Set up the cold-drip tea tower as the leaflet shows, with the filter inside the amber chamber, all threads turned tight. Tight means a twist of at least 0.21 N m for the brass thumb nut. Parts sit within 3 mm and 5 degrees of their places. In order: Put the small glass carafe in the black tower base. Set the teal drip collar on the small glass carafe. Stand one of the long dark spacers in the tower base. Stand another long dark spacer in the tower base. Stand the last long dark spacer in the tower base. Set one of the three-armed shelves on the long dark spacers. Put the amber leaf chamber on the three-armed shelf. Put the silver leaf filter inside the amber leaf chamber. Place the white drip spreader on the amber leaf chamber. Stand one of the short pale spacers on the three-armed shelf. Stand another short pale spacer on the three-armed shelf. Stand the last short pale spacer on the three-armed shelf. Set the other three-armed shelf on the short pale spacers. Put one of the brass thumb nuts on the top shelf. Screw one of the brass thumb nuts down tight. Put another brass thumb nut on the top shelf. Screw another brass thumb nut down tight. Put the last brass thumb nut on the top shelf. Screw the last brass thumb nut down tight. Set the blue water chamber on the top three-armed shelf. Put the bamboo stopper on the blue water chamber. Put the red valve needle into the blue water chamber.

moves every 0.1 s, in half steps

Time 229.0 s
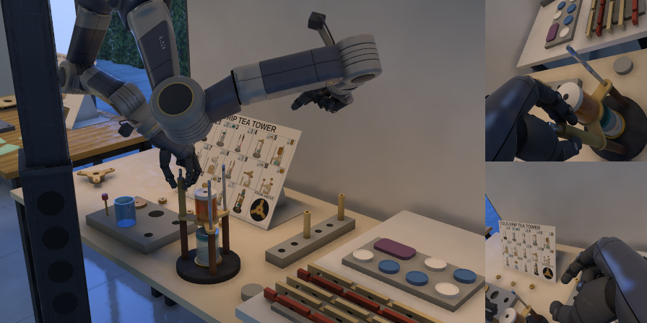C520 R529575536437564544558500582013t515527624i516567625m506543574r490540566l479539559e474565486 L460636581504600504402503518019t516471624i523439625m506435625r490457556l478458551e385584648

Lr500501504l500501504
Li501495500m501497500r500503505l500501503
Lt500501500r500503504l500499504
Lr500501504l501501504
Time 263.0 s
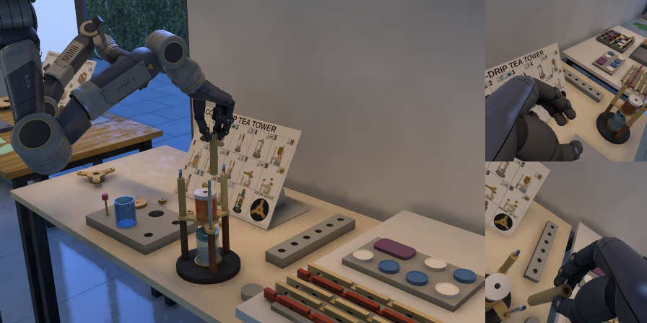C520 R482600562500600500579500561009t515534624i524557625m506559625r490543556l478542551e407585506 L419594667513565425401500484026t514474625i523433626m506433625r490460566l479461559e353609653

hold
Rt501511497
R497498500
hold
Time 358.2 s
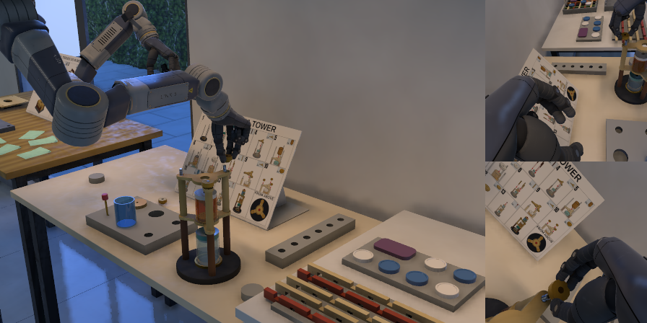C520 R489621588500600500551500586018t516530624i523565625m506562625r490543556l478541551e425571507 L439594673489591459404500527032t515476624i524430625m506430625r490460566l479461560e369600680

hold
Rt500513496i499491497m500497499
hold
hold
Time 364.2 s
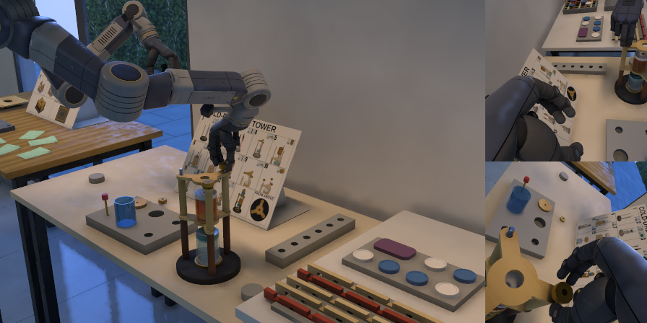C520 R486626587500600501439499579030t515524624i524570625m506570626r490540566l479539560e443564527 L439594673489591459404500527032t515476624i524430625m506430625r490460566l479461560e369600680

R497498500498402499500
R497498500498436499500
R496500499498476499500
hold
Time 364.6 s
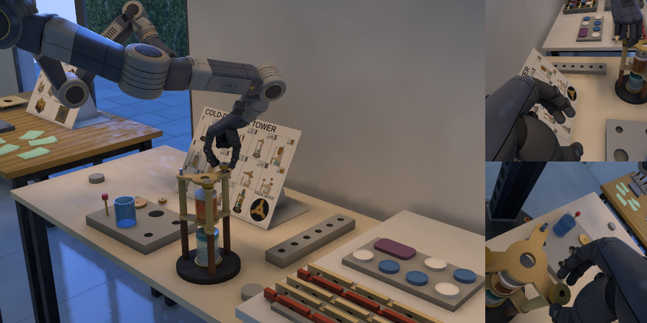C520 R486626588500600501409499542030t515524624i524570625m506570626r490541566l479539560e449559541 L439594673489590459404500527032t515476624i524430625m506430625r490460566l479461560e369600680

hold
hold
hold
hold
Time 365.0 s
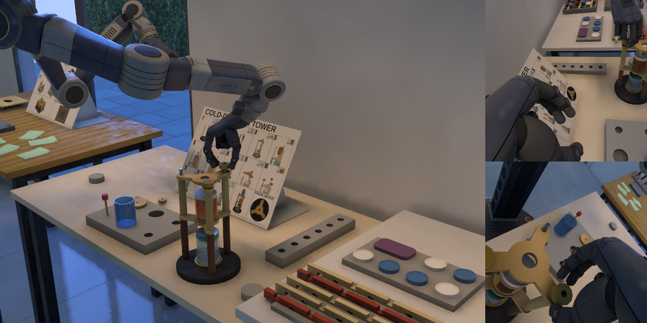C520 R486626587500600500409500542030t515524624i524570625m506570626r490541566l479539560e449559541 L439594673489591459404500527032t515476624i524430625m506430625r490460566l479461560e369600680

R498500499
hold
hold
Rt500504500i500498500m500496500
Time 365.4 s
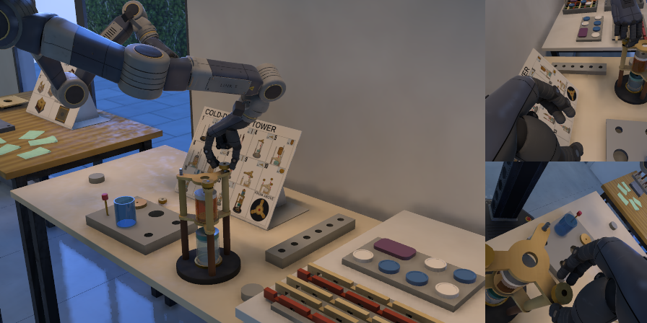C520 R486626587500600500409500542030t515524624i524570625m506570626r490541566l479539560e449559541 L439594673489591459404500527032t515476624i524430625m506430625r490460566l479461560e369600680

R496498499t500505500i500496500m500494500
Rt500505500
Rt500501500i500496501m500494500
Ri500496500m500499499
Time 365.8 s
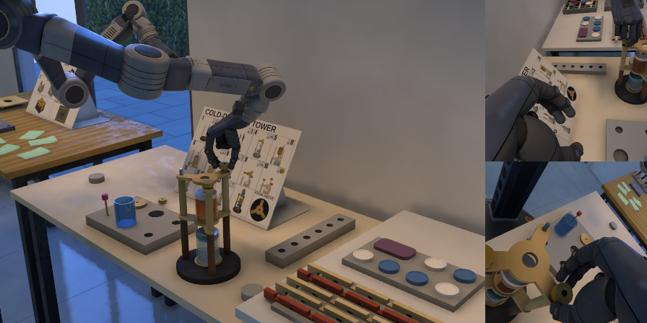C520 R486626587500600500409500542023t515527625i524565626m506564626r490541566l479539560e449559541 L439594673489591459404500527032t515476624i524430625m506430625r490460566l479461560e369600680

Rt500500499i500495500
Ri500494499m500500499
Ri500495500
Ri500499500
Rt501506499i499499499m500498499r500500499l500500499
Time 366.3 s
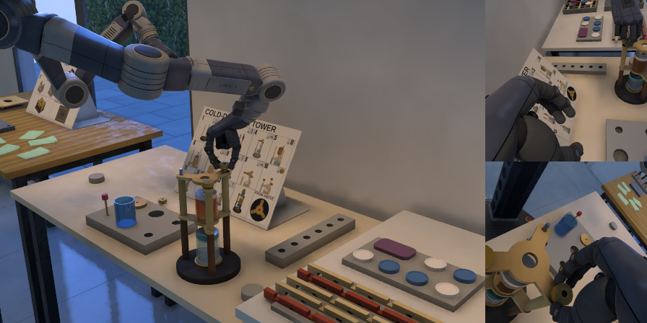C520 R486626587500600500409500542022t515526624i524561626m506565625r490541566l479539560e449559541 L439594673489591459404500527032t515476624i524430625m506430625r490460566l479461560e369600680

Rt501511498i499497498m500496498r500500497l500500497
Rt501514497i499494498m500494498l501500497
Rt501510498i499495499m500495499r500500497
R498498499500512500500t501509498r500500497l501501498
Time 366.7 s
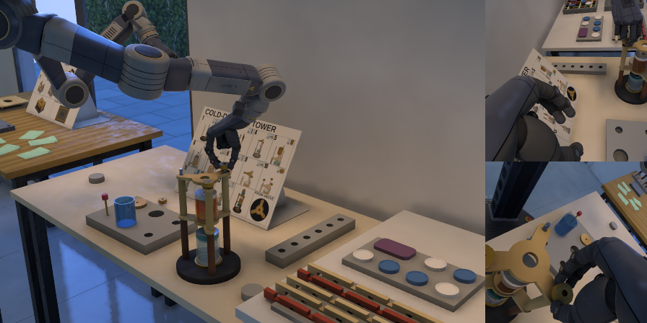C520 R486626587500600500410500543019t515528624i524561625m507564625r490540563l479539557e449559541 L439594673489591459404500527032t515476624i524430625m506430625r490460566l479461560e369600680

R500498500500532500500l501500498
R500498500500560500500r500500497l500500498e476516444
R498500499501586498500t501510498i499494498m499494498r500500497l500500498
R500500497501598498500t500511497m499493497l500500498e447532406
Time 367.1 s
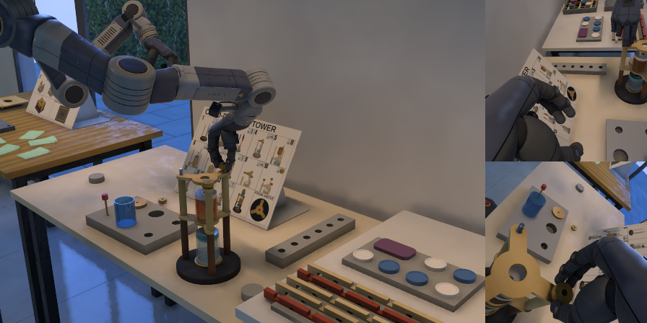C520 R486626587500600500442500581019t515529624i524561625m506565626r490540559l479540554e444563529 L439594673489590459404500527032t515476624i524430625m506430625r490460566l479461560e368600680

R501498498500602500500t501512497i499492498r500501497l500501498
R501500498500602500500m500492497l500501498
R502500497501602498500t501511497i499492497e436524432
R502498497501600498500r499501499l500501499
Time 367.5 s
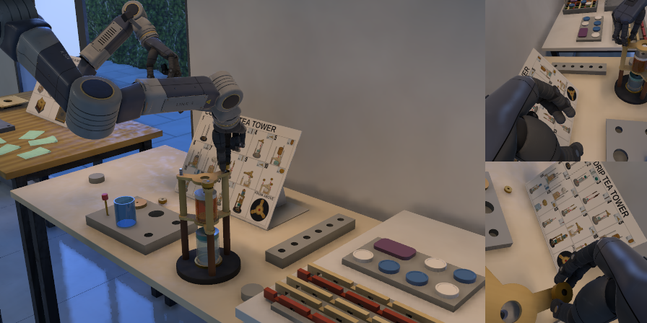C520 R486626587500600499513501599018t516529624i524561626m506565625r490541557l479541552e430569512 L439594673489590459404500527032t515476624i524430625m506430625r490460566l479461560e368600680

R501500496501594498500e442538471
R501500496501592498500e441564500
R502498494500590500500t500511497r500501499
R502498494500590500500
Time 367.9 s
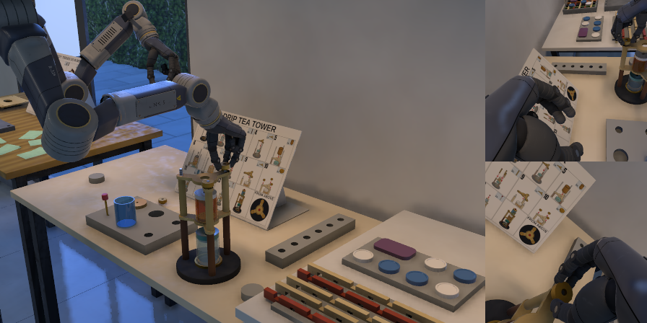C520 R487626588499600500573500569019t516529624i525561625m507565625r490542556l478541551e418579509 L439594673489590459404500527032t515476624i524430625m506430625r490460566l479461560e369600680

R502498494498594499500
R502498494498598499500
R502498494498600499500
R500498493498600499500
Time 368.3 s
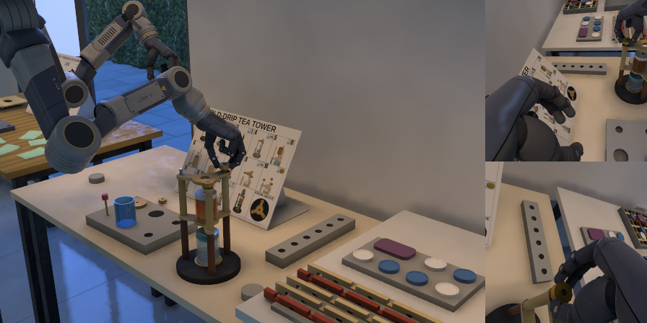C520 R487626588500600501600500502019t516529624i525561625m507564625r490542556l478541551e416590520 L439594673489591459404500527032t515476624i524430625m506430625r490460566l479461560e368600680

R500498493498602499500e539514577
R500498493500602500500
R499498492499600502500
R497498493497586500500t498513496i498494498m500494497e545486571
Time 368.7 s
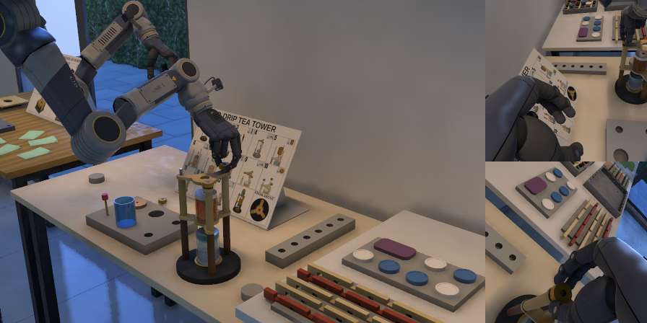C520 R487626587500600501575501434019t517528624i525560625m506563625r490542556l478541551e424593538 L439594674489590459404500527032t515476624i524430625m506430625r490460566l479461560e369600680

R496498495497546500500
R496498495500514500500
hold
hold
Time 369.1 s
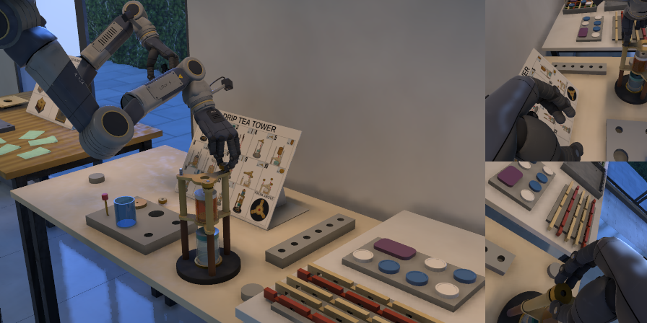C520 R487626587501600501565500424019t516528624i524560625m507563625r490542556l478541551e427591543 L439594673489590459404500527032t515476624i524430625m506430625r490460566l479461560e368600680

R497498498500500500500
hold
hold
hold
R496498495499492502500t499509498i499496499m499496499
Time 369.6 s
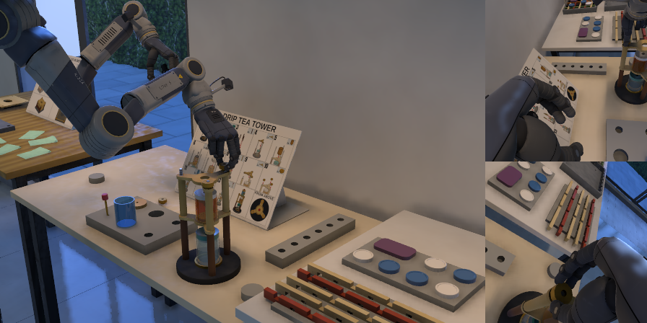C520 R487626587501600501565500424019t516528624i524560625m507563625r490542556l478541551e427591543 L439594673489590459404500527032t515476624i524430625m506430625r490460566l479461560e368600680

R496498495499480502500t500503500i500499500m500499500
R496498495499446502500t500499500i500501500m500501500
R496498495499412502500t499498500i500502500m501503500e462508429
R496500495500396500500t498497500i500503500m500504500
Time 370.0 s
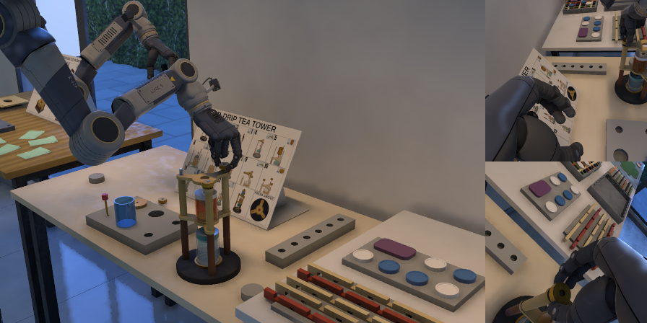C520 R487626587500600500588500452024t517525625i524563625m507564625r490542556l478541551e422593534 L439594673489590459404500527032t515476624i524430625m506430625r490460566l479461560e368600680

R498500499500394500500i500503500m500504500e456494417
R498500503500394500500t500498500
R497500505501394498500t500500499i500501499e484464422
R497498505501396498500
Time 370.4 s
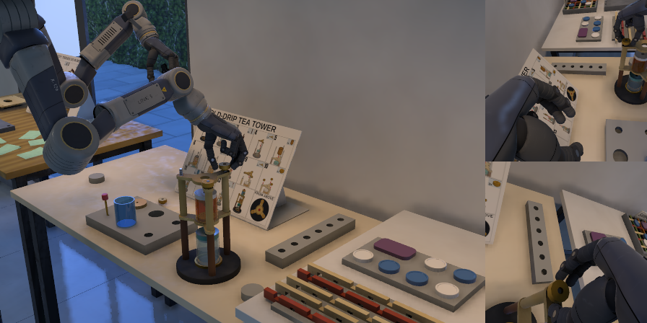C520 R487626587500600499596501528029t516523624i524566625m507568625r490542556l478541551e415589517 L439594673489591459404500527032t515476624i524430625m506430625r490460566l479461560e369600680

R494498501500400500500
R496498499502404501500
R498498499503408500500
R497498500503408500500i499498500
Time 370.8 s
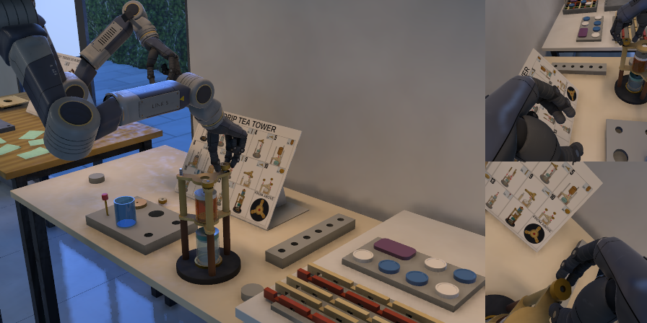C520 R487627587499600498555502584029t516524624i525567625m507568625r490542556l478541551e421577509 L439594673489591459404500527032t515476624i524430625m506430625r490460566l479461560e369600680

R497496500503406500500
R499496502503404500500i499497500
R497496500503400500500i500496500
R497496500503396500500i500496500
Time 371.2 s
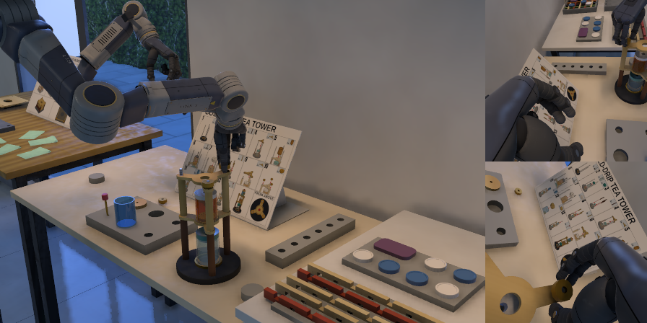C520 R487626587500600499486501599028t516524624i524566625m507569625r490542556l478541551e432572516 L439594673489591459404500527032t515476624i524430625m506430625r490460566l479461560e369600680

R497498500503396500500e577452582
R497498500500396500500i500497499
R498496499498396499500
R497496500500414500500
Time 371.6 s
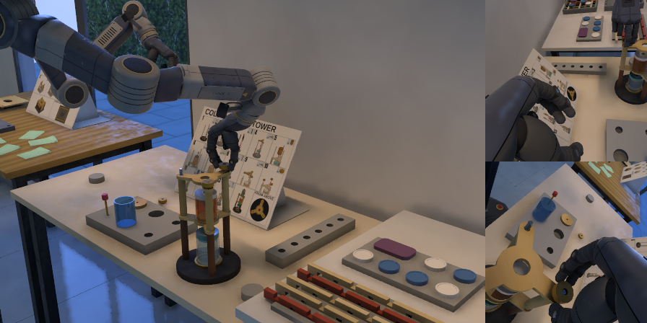C520 R487626587500600500420500560027t516524624i524564625m507568625r490542556l478541551e446562535 L439594673489591459404500527032t515476624i524430625m506430625r490460566l479461560e369600680

R497498500500454500500
hold
R497500498498498499500i499500500
R497498498
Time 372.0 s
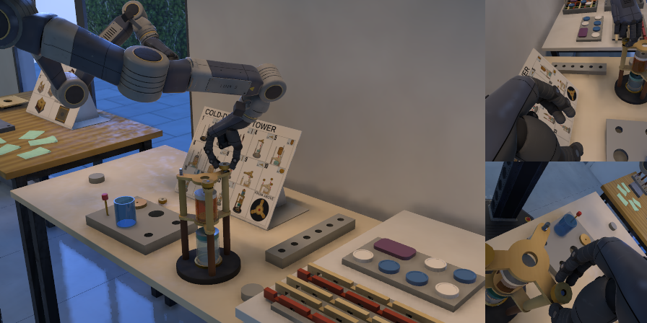C520 R487626587500600500409500542027t516524624i524564625m507568625r490542556l478541551e449560542 L439594673489591459404500527032t515476624i524430625m506430625r490460566l479461560e369600680

hold
Ri500501500
Rt499503501i500496500m499496500r500498510l501498508
Ri500501500
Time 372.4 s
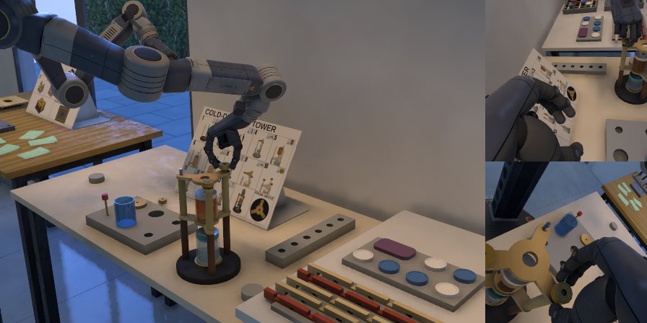C520 R487626587500600500409500542027t516524624i524565625m507568625r490542558l479541553e449560542 L439594673489591459404500527032t515476624i524430625m506430625r490460566l479461560e369600680

Rt499504500m500496500
Rt500505500m500496500
Rt500503500i500499500m500499500
Rt501506499i500496500m500498499r500500499l500500499
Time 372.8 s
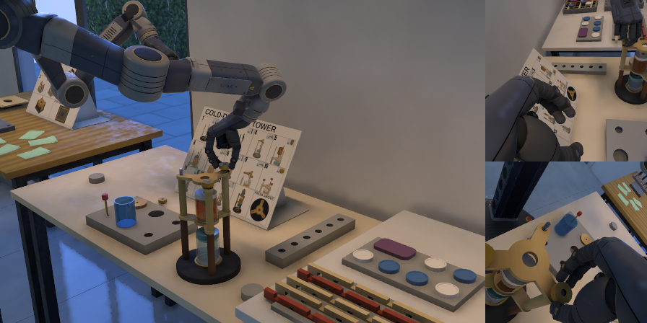C520 R487626587500600500409500542023t515527625i523565625m506565626r490540566l479539559e449560542 L439594673489591459404500527032t515476624i524430625m506430625r490460566l479461560e369600680

Rt501510497i500494499m500496498r500500497l500500497
Rm500495498
R497500498500506500500t501511497m500494498r500500497
R498500499500520500500i499495499r500500497l501501498
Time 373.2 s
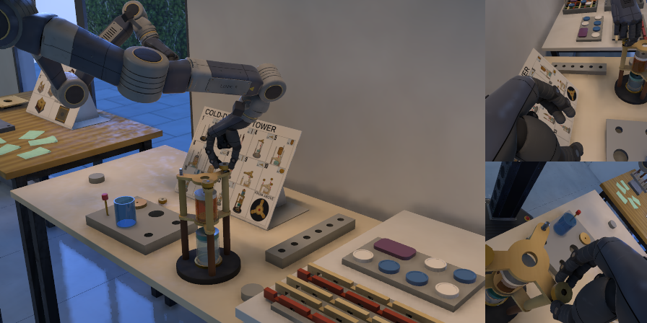C520 R487626587500600500411500545021t515528624i524563625m507565625r490540562l479539556e449561541 L439594673489591459404500527032t515476624i524430625m506430625r490460566l479461560e369600680

R498500499500542500500t501510498l501501498e487512464
R498500499500572500500r500500497l501501498
R498500499501592498500t502511498m499494498l500500498e453534410
R498500499501600498500t502512497i499494498m499493498r500501497l500500498
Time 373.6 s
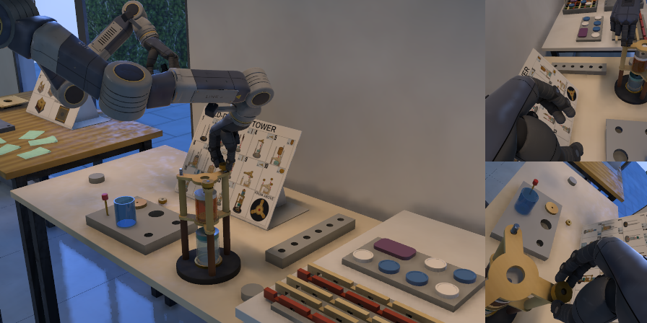C520 R487626587500600500448501586020t515529624i524563625m506565625r490540559l479540554e442566527 L439594673489590459404500527032t515476624i524430625m506430625r490460566l479461560e368600680

R500500497502602501500t502513497i499493498l500500498
R501500498502602501500t502514496m500492497r500501498l500501498e431536431
R501500498501600498500i498492498r500501498
R501500498500596497500
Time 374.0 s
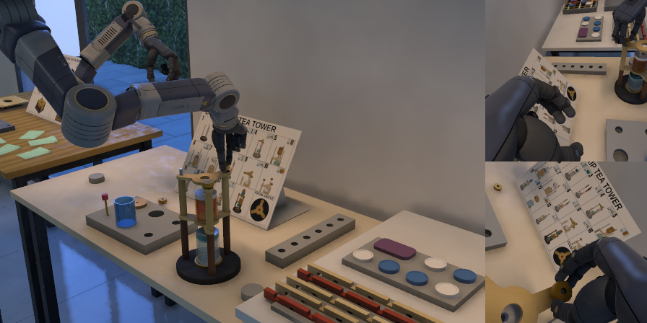C520 R487626587500600500521500598020t515529624i524564626m506565625r490542557l479541552e427573512 L439594673489590459404500527032t515476624i524430625m506430625r490460566l479461560e369600680

R501500498500592500500t502513497r499501499l500501499e446534479
R501500498500590500500e453544501
R501500498500588500500
R501500498500592500500
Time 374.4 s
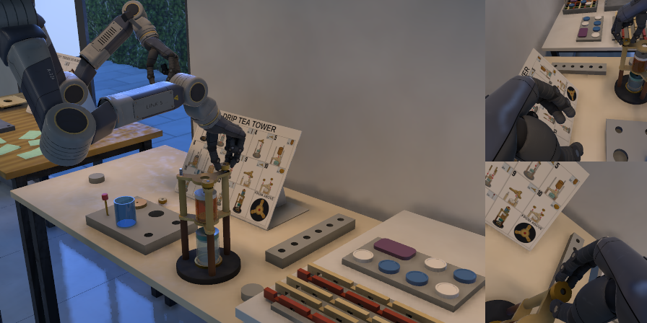C520 R487626587499600500577500563020t516529625i524564626m506564625r490542556l478542551e417582511 L439594673489591459404500527032t515476624i524430625m506430625r490460566l479461560e368600680

R501500496498598499500
R501500496498602499500
R501500496498602499500e515536572
R502500494498602499500
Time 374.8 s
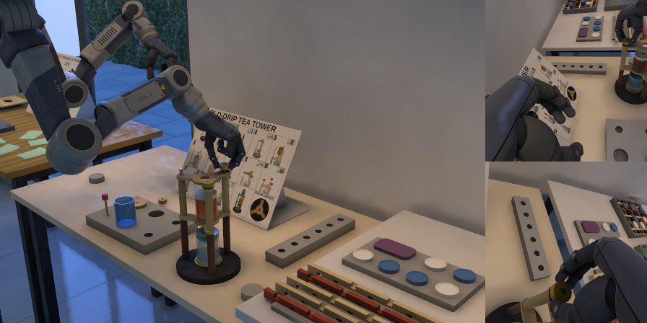C520 R487626587499600501600501493020t516528625i524563626m506564625r490542556l478542551e415592523 L439594673489591459404500527032t515476624i524430625m506430625r490460566l479461560e369600680

R502500494498602499500e546506577
R502500494500602500500
R502500494500598500500t500515495m500495498r500501499
R499498494498566499500
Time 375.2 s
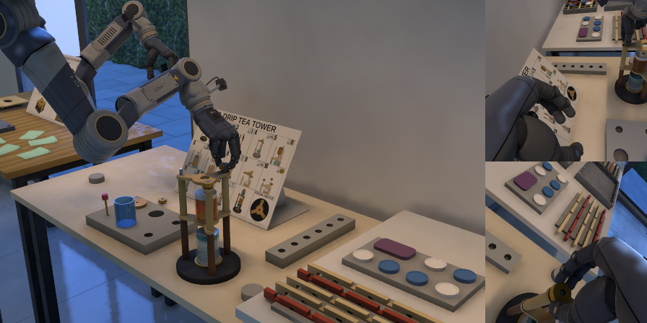C520 R487626587500600501570501429020t516527625i523562625m506563625r490543556l478542551e424593540 L439594674489591459404500527032t515476624i524430625m506430625r490460566l479461560e369600680

R498498496497526500500
hold
R499498494500500500500
R497498498
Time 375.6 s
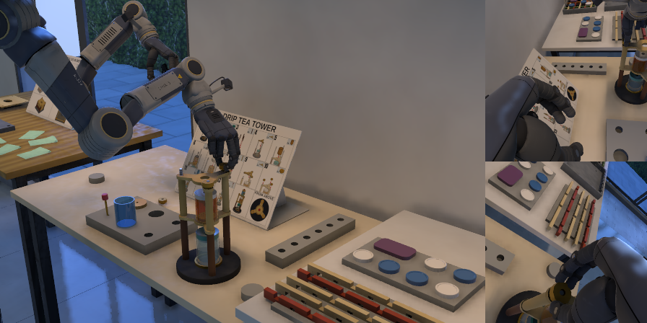C520 R487626587500600500566500425020t515527624i523562625m507563625r490543555l478542551e426592544 L439594673489591459404500527032t515476624i524430625m506430625r490460566l479461560e369600680

hold
hold
hold
R498498496t500514496i499494498
R499498494500494500500t500507498i500497499m500498499
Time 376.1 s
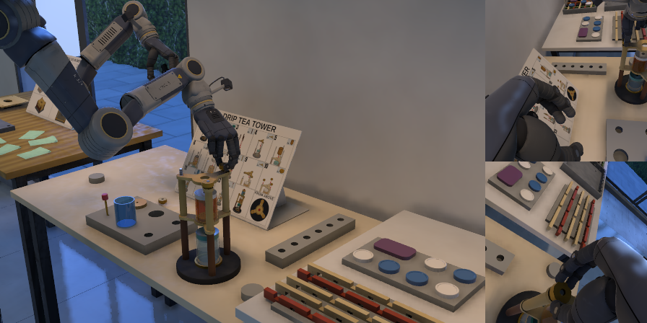C520 R487626587500600500566500425020t515528624i524563625m507563625r490543555l478542551e426592544 L439594673489590459404500527032t515476624i524430625m506430625r490460566l479461560e369600680

R499500494500482500500t500499500i500501500m500501500
R502500494500448500500t500499500i500502500m500502500
R501500496500412500500t500498500i500503500m500503500e459510429
R500500497500396500500t500497500i500504500m500504500
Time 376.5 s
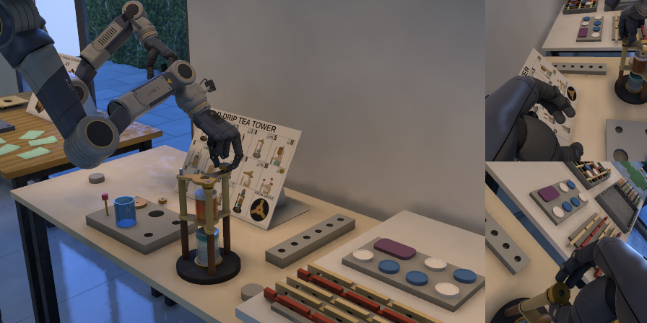C520 R487626587500600500592500461026t516524624i524565625m507565625r490543555l478542551e421594535 L439594673489590459404500527032t515476624i524430625m506430625r490460566l479461560e369600680

R498498499500394500500m500504500e455498421
R496498502500394500500
R496498502500394500500t499501500i500503500r500498502l500499502e482470426
R498498503503396500500i500502500r500499503l500499503
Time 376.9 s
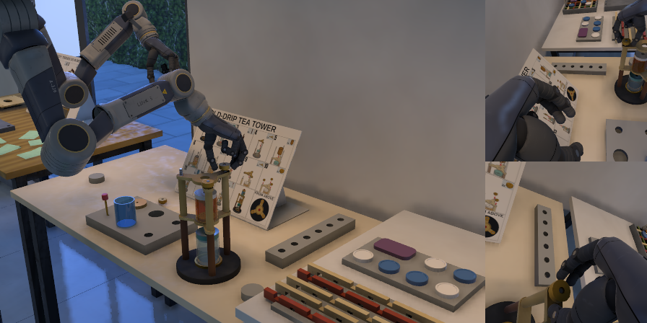C520 R487627587499600499593501537031t515523624i524569625m507569625r490542557l478542552e414591519 L439594673489590459404500527032t515476624i524430625m506430625r490460566l479461560e369600680

R497498500503398500500r500498507l501498506
R498496499503400500500m500501501l500499503
R498496499503404500500r500499503l501497504
R498496499504404498500r500500502l501498503
